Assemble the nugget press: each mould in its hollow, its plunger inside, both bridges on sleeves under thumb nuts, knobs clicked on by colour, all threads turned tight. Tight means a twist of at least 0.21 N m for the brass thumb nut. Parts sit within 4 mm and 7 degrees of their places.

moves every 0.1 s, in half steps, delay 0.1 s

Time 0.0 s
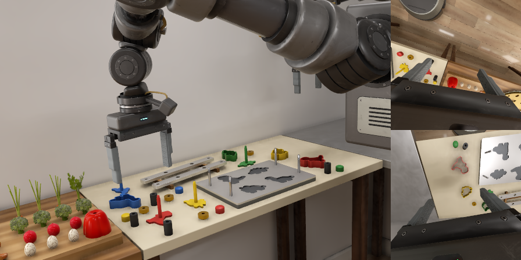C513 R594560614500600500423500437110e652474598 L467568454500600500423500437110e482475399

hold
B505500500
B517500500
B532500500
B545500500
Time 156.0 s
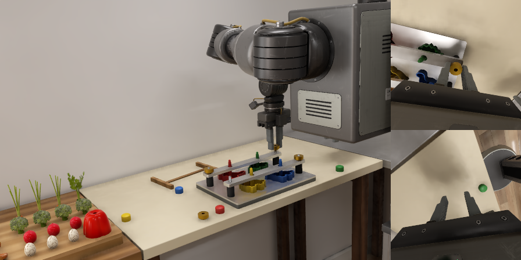C513 R611603604500600500526500404040e661507625 L560604596500600500585500553027e521512556

hold
L500508500
L500516500
L500512500
L500504500
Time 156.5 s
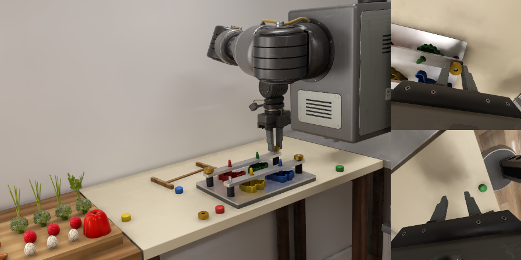C513 R611603604500600500526500404040e661507625 L560606596500600500585500553027e522513556

hold
hold
L500502500500500500513
hold
hold
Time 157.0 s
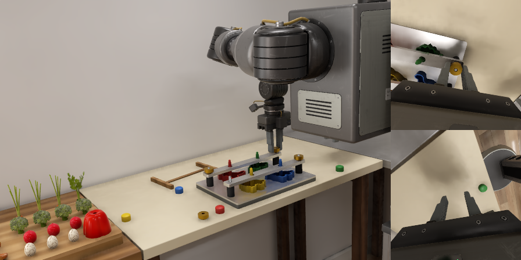C513 R611603604500600500526500404040e661507625 L560606596500600500585500553029e521513556

hold
L500490500
L501474498
L493464491500494500507
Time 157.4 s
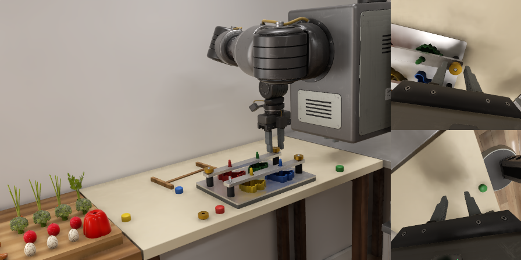C513 R611603604500600500526500404040e661507625 L560605597500600500585500553040e522513556

L481466477500484500500
L466476456500472500500e446470484
L453484439500462500500e430470477
L436488420500454500500e411464465
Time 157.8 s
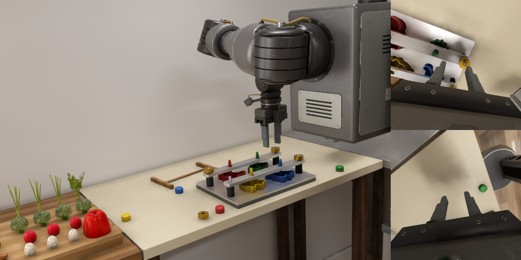C513 R611603604500600500526500404040e661507625 L555599590499600500576500565047e515508554

L424492401500450500500e397476454
L415496389498450499500e390488443
L412498386498450499500e392498435
L411498388498450499500
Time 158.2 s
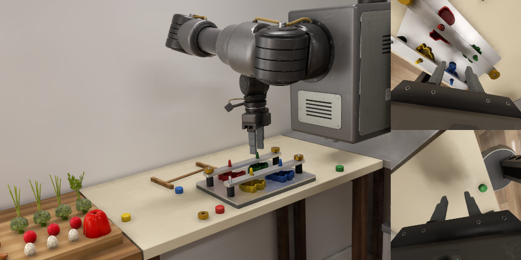C513 R611603604500600500526500404040e661507625 L539598569500600501548500588047e493503545

L412500386498450499500
L414506388497452501500
L413512385497450501500
L414526388499450502500e414522395
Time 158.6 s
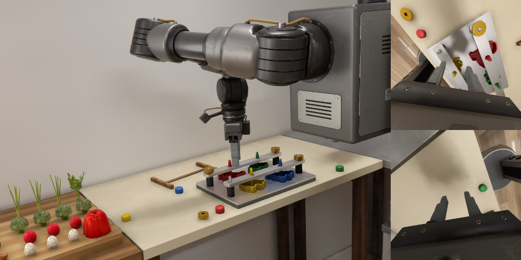C513 R611603604500600500526500404040e661507625 L520598545500600500513500599047e471504528

L412544386499452502500e418534383
L420558396498452499500e433548383
L432566410498452499500
L449562430499456502500
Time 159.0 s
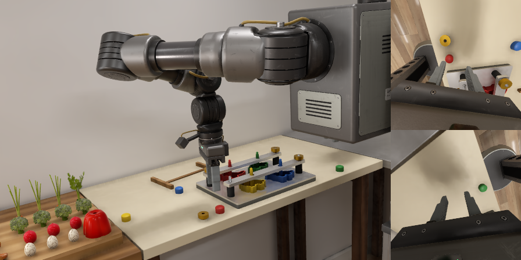C513 R611603604500600500526500404040e661507625 L502608522500600500476500597047e454511503

L461544449499466502500
L476524469500478500500e487530443
L491510488e497516475
Le499504495
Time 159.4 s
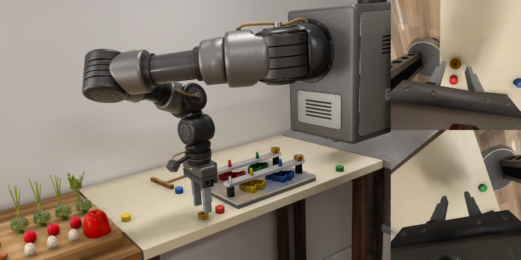C513 R611603604500600500526500404040e661507625 L495617512500600500455500589047e448520486

hold
hold
L500498500
hold
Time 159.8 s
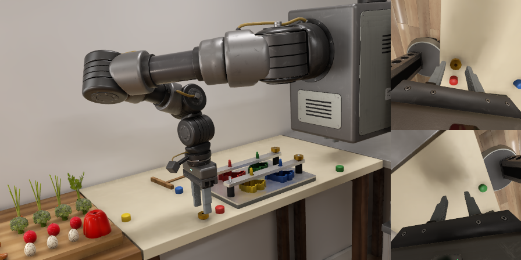C513 R611603604500600500526500404040e661507625 L495617513500600500456500590047e448521485

hold
hold
L500512500
L500524500
L498528499
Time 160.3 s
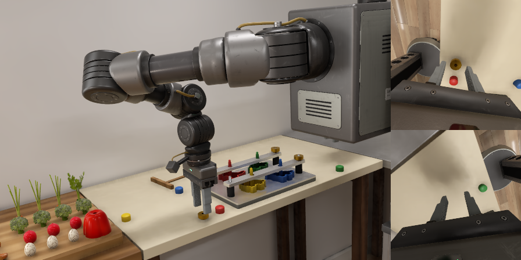C513 R611603604500600500526500404040e661507625 L495617512500600500456500590047e448521485

L498524499500498500472
L500514500
hold
L500500500
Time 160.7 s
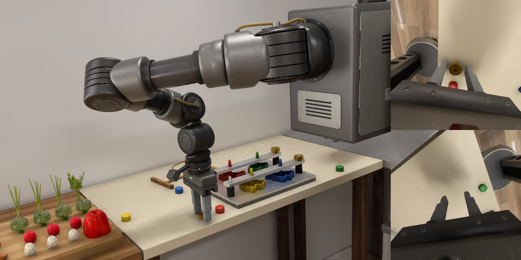C513 R611603604500600500526500404040e661507625 L494622512500600500455500589037e448525485

hold
hold
hold
hold
R491498499500490500500 L506480506500494500500
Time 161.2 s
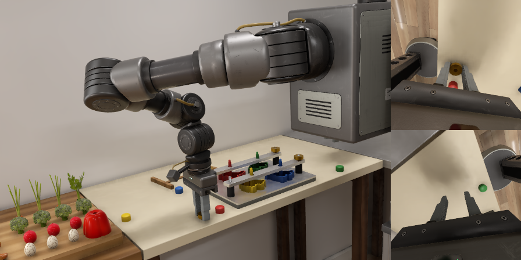C513 R611603604500600500526500404040e661507625 L494622512500600500455500589029e448525485

R480496498500478500507 L512462512500486500500
R464496495500466500500 L522450525500478500500
R448496490500458500500 L531444537500470500500
R428496487500454500500 L543442554499468502500
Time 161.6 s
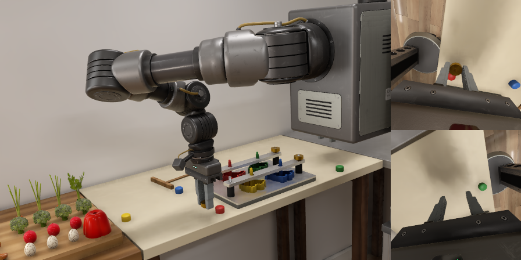C513 R605602603500600500544500410047e656507626 L498614516500600500444500583029e449521489

R409494485500452500500e401488494 L552442564498468499500
R395494484500452500500 L558444567498468499500e551430601
R387494481500452500500 L556450566500466500500e555426591
R390494481500452500500 L549462555500466500500e549446569
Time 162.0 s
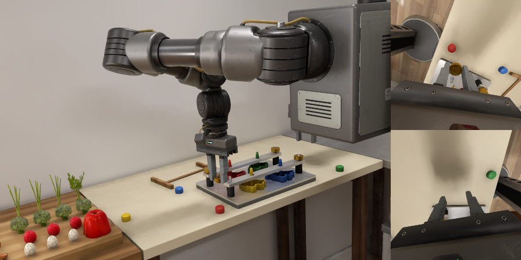C513 R585601600501600500573499431047e636505625 L509602530500600499426500567029e457509509

R401494483500452500500 L539474544500468500500e536468549
R416494485499452502500 L525494529500474500500
R437498488501454503500 L514512515501482498500
R457500493502462501500 L508514507501490498500
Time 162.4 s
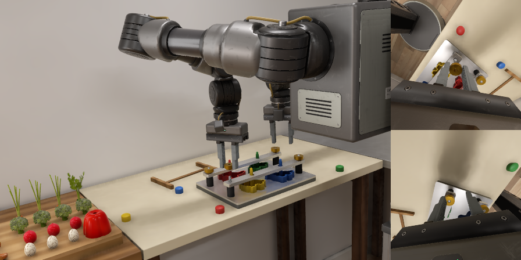C513 R565600597501600499592499461047e616503619 L516599538500600499413500550029e465501521

R474500496502474501500
R489500498500486500500
L502498501
hold
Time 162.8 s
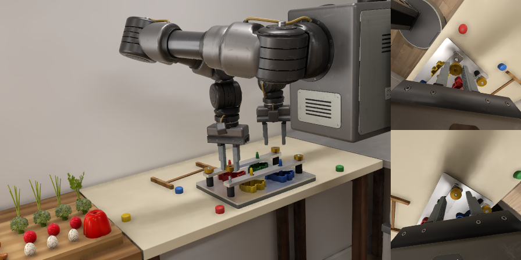C513 R560600596501600500597499477047e610503617 L517600539500600500412500547029e466503521

hold
hold
hold
hold
R501512498 L497504493
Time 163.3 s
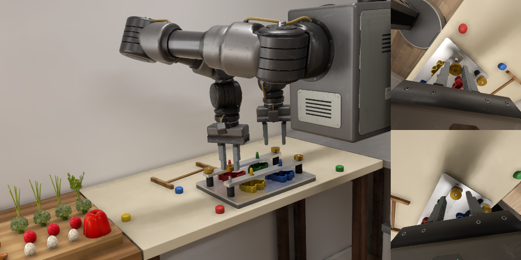C513 R560600596501600500597499477047e610503617 L517600539500600500412500547029e466503522

R500524500 L494508487
R500528500 L494512487
R500524500 L495514492
R500514500 L498516496
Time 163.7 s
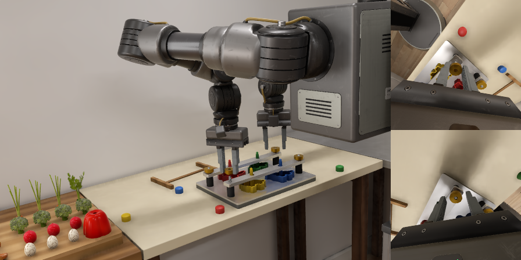C513 R560605596501600500597499477047e609506617 L516602537500600500412500547029e465505520

R500504500500500500471 L500514500
L502508501
hold
L500500500
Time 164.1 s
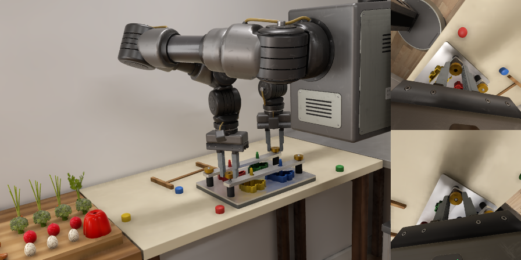C513 R560606596501600500597499477027e609508617 L516604537500600500412500547029e464507520

R500500500
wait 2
L500508500
L500516500
L500514500
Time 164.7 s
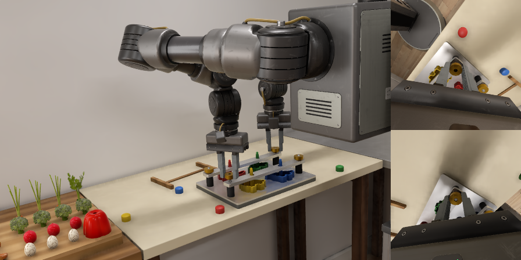C513 R560606596501600500597499477027e609508617 L516605537500600500412500547029e464508520

hold
hold
R500500500500532500500 L500502500500548500500
R500500500500566500500 L500502500500596500500e504496505
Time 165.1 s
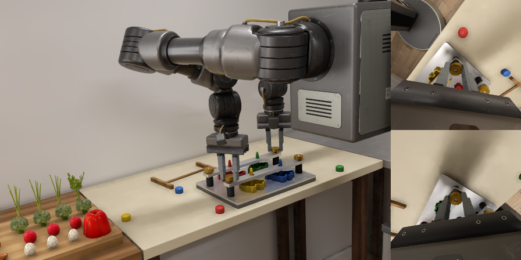C513 R560606596501600500597499475027e609508617 L516606536500600500414500551029e464509521

R500500500500580500500 L500502500500616500500
R500500500500582500500 L500502500500618500500
R500500500500582500500e507514504 L501502498500618500500
R500500500500580500500 L501502498500618500500
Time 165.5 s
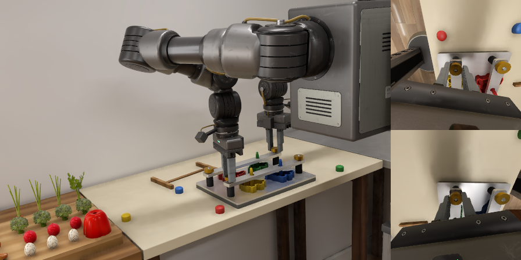C513 R561606596501600500566499425027e610511618 L515606537500600500481500598029e465509521

R500500500500580500500 L501502498500616500500e500502500
R500500500500582500500e500496500 L502502497500618500500
R500500500500580500500e497486498 L502502497500618500500
R500500500500580500500 L500502496500620500500
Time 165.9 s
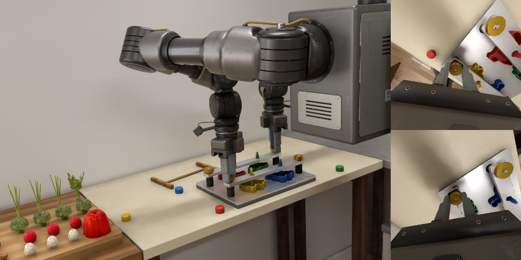C513 R561606596500600499513499401027e611513618 L516606537499600500562500579029e465509521

R499500502500582500500 L500502496500618500500e498498499
R499500502500582500500 L500502496500618500500
R499500502500580500500 L499502495498618499500
R499500502500574500500 L499502495498618499500
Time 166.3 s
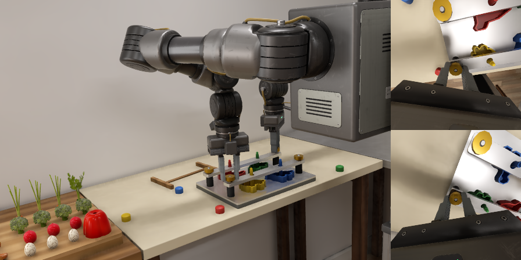C513 R561606596500600499455499411027e612514618 L516606537500600501600500503029e465509521

R499500502500548500500 L497502493500616500500e501498498
L497502493499616502500
L497502493497618501500
L496502495499616502500
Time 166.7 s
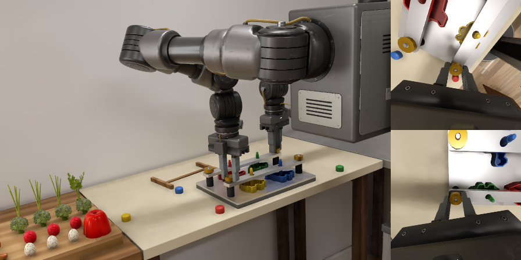C513 R560606596499600499431499427027e612516619 L516606537500600501567501426029e465509521

L496502495499618502500
L495502497499618502500e498496499
Re497494501 L495502497499618502500
L495502497499618502500
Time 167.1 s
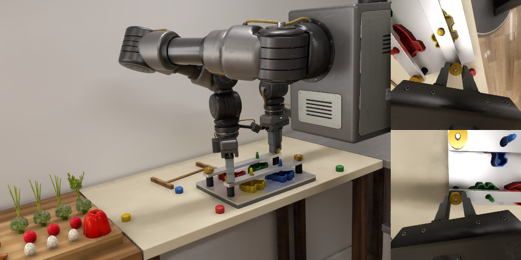C513 R560606596499600499431499427027e613516619 L516607537501600500487501401029e464509521

L494502499499616502500
L494502499501610503500e502498504
L496502500502570501500
L496502500500526500500
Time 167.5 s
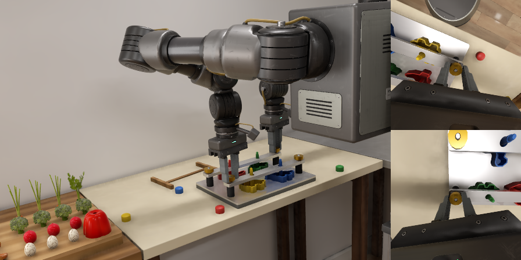C513 R560606596499600499431499427027e612516618 L516607536501600500420501440029e465509521

hold
hold
R499500502500500500510 L496502500500500500510
R499500502500500500509 L496502500500500500507
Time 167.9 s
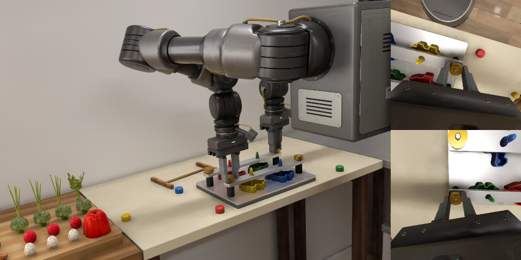C513 R560606596499600499431499427027e612515618 L516607536501600500417501445029e465509521

hold
hold
R501500498500490500500 L502498501500490500500
R501500498500452500500 L502498501499452502500
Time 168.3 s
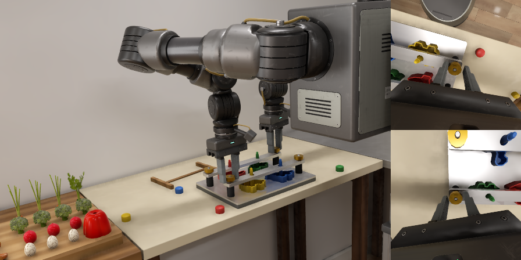C513 R560606597500600499432499427036e612515619 L516607537501600500417501444036e464509520

R501500498500412500500 L500500500499412502500
R500500500500390500500 L500500500500390500500e502498501
R500500500500386500500 L500500500500386500500
R500498500502384501500e491474495 L500500500500384500500
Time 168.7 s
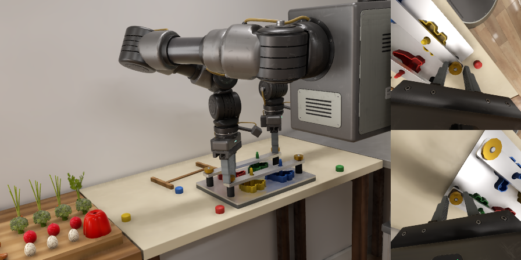C513 R560607597500600499489499401036e612513618 L516607537500600500467500405036e465509521

R501498498500384500500 L501500498500384500500
R500498500500386500500 L500498500502386501500
R500500500500386500500e490476494 L500500500500386500500e502496501
R500502500500384500500 L500500500500384500500
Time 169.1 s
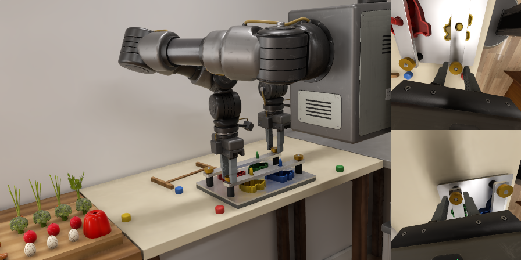C513 R560606596500600500567500426036e610509617 L516607537500600500549500413036e464510521

R500500500500384500500 L500500500500384500500
R500498500500388500500e491476492 L501500498500388500500
R500498500500388500500 L499500497500388500500
R500500500500384500500 L500500500500384500500e504494505
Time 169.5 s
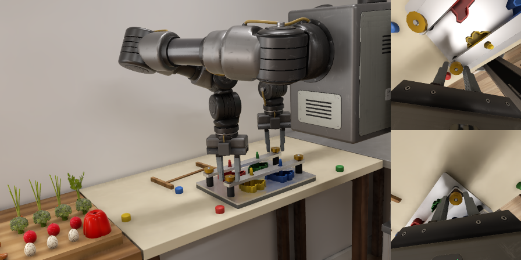C513 R560606596501600500600499501036e608504616 L516607537500600500598500479036e464510521

R500500500499386502500 L500500500500384500500
R500500500499388502500 L500500500500386500500
R503502499500386500500e490478489 L500500500500386500500
R500500500500386500500e496492495 L500498500500388500500
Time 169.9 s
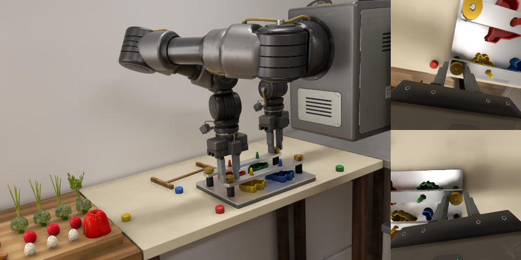C513 R561607596500600500565500576036e605499614 L516607536500600500580500560036e464509521

R500498500500386500500 L500500500500388500500
R500498500500384500500e505502503 L500500500500384500500
R500500500500384500500 L500500500500384500500e502496501
R500500500500386500500e502500501 L500498500498386499500
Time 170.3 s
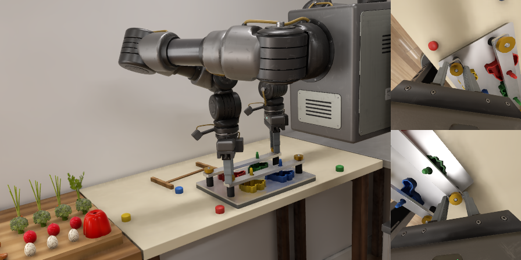C513 R560606596500600500486500599036e605497613 L515607536500600500509500600036e464510521

R500498500500386500500e502498501 L501498498498386499500
R500500500500388500500 L501500498500386500500
R500502500500386500500e502502501 L502502501500386500500
R500500500500386500500 L500500500500386500500
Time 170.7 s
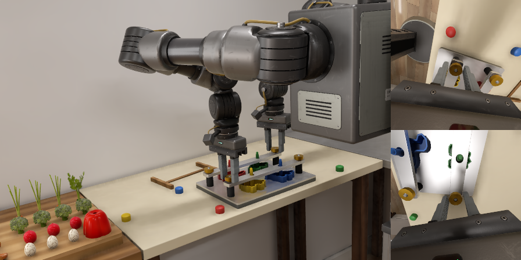C513 R560606596500600501416500555036e604497613 L516607537500600500431500572036e464509521

R502500501500394500483 L500500500500394500483
R500498500500434500500 L500500500500434500500
R499498497500476500500 L501500498500476500500
hold
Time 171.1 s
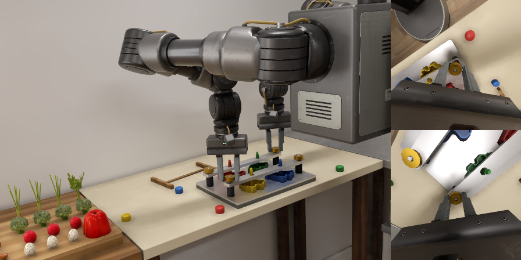C513 R560607597500600500400500497027e604495612 L516607536500600500402500519029e464510520

hold
hold
R501498498500508500500 L498500499500508500500
R501498498500548500500 L498500499500546500500e503496502
R501500498500590500500 L498500499500590500500
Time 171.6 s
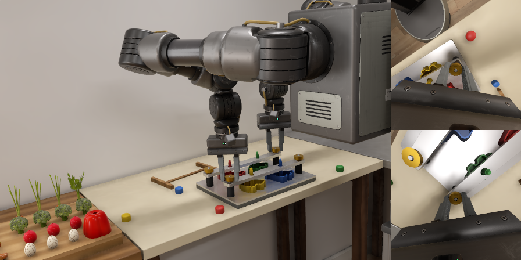C513 R560607597500600500400500499027e604495612 L516607536500600500402500521029e464510520

R499500497500612500500 L498500499500612500500
R499500497500618500500 L498500499500616500500e503498502
R498500499499616502500 L500500500500612500500
R498500499499616502500 L500500500500614500500
